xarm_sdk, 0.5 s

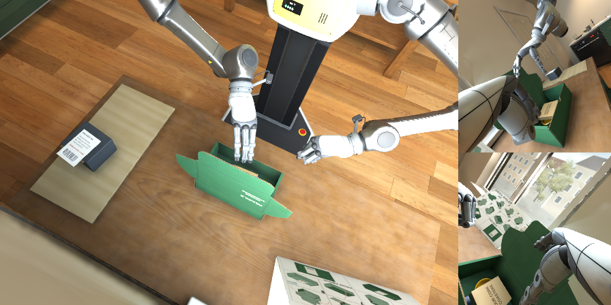R 591 24 228, 40 19 -90, 77 47 44, 104, tips 9 -10 133, 25 111 135, 7 113 136, -12 113 131. L 502 188 161, 29 -41 -87, -50 71 -50, 0, tips 22 -47 87, 19 -51 134, 7 -47 81, -11 -43 71. Base. Camera 1013 119 989, -44 -14 -88, -45 89 9
right.set_servo_cartesian([590.5, 24.4, 228.3, 154.0, 2.2, 120.1])
right.set_gripper_position(850)
right.move_thumb(8.8, -10.0, 133.0)
right.move_index(25.1, 110.8, 135.4)
right.move_middle(6.7, 112.5, 135.6)
right.move_ring(-11.7, 112.8, 131.3)
left.set_servo_cartesian([502.0, 188.1, 160.9, -150.2, 0.0, -144.8])
left.set_gripper_position(0)
left.move_thumb(22.4, -47.5, 86.9)
left.move_index(19.1, -51.1, 134.4)
left.move_middle(6.5, -46.8, 80.7)
left.move_ring(-10.6, -43.4, 71.0)
base.move(0.0, 0.0, 0.0)

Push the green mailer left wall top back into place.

right.set_servo_cartesian([594.1, 26.0, 247.0, 146.3, 0.3, 104.4])
right.move_thumb(9.0, -9.2, 133.6)
right.move_index(25.3, 112.8, 135.1)
right.move_ring(-11.8, 112.1, 131.2)
left.set_servo_cartesian([501.8, 188.1, 160.9, -150.2, 0.0, -144.8])
left.move_thumb(22.5, -47.6, 86.6)
left.move_index(18.7, -51.7, 134.0)
left.move_middle(7.0, -46.7, 80.8)
